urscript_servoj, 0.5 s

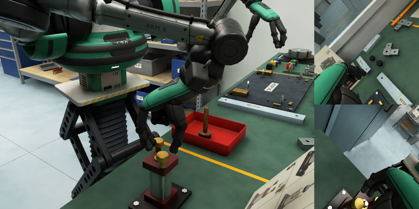R joints 110 22 -117 73 124 -111 -160, 459 -158 168, 0 1 -100, -90 -43 -1, 30, tips 15 24 124, 24 69 126, 6 70 125, -9 40 66, -21 39 60. L joints -14 52 60 130 74 -103 6, 315 447 258, 1 0 -100, -100 0 -1, 96, tips 15 12 123, 21 -106 124, 4 -106 125, -12 -107 122, -28 -104 102. Torso joints 319. Base. Camera 777 -443 435, -69 60 -40, 66 75 -2
servoj([1.9227, 0.3887, -2.0367, 1.2745, 2.1630, -1.9344, -2.7945]) # right
rq_move(174) # right
set_thumb([0.015, 0.024, 0.124]) # right
set_index([0.024, 0.069, 0.126]) # right
set_middle([0.006, 0.070, 0.125]) # right
set_ring([-0.009, 0.040, 0.066]) # right
set_little([-0.021, 0.039, 0.060]) # right
servoj([-0.2513, 0.9103, 1.0550, 2.2740, 1.2846, -1.7938, 0.1021]) # left
rq_move(0) # left
set_thumb([0.015, 0.012, 0.123]) # left
set_index([0.021, -0.106, 0.124]) # left
set_middle([0.004, -0.106, 0.125]) # left
set_ring([-0.012, -0.107, 0.122]) # left
set_little([-0.028, -0.104, 0.102]) # left
set_torso([0.319])
set_base([0.000, 0.000, 0.0000])

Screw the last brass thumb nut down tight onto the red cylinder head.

servoj([1.8871, 0.3882, -2.0392, 1.2718, 2.1388, -1.9075, -2.7974]) # right
set_base([0.000, 0.000, -0.0001])
